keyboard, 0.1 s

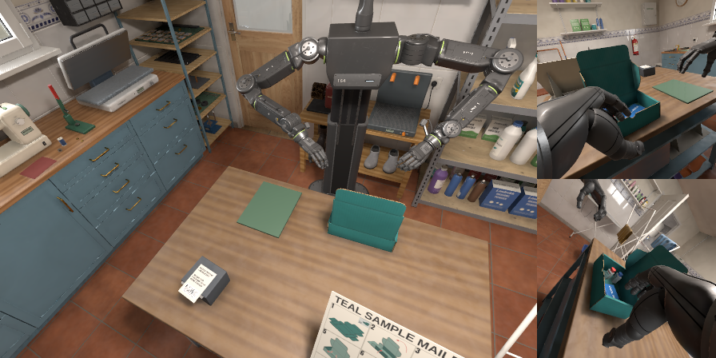R 136 807 865, 19 94 -27, 64 -33 -69, 71, tips 13 -2 105, 17 81 106, 3 81 105, -11 81 103, -23 82 89. L 458 797 830, -59 79 17, 54 24 81, 42, tips 13 -13 104, 18 -67 106, 3 -68 105, -10 -69 102, -23 -70 92. Base. Camera 1832, -6 71 70, 100 9 0

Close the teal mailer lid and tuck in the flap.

R> r3 s4 l1 L> a6 r18 s17 k6 q2 l1 thumb 0 2 0 index 0 -2 0
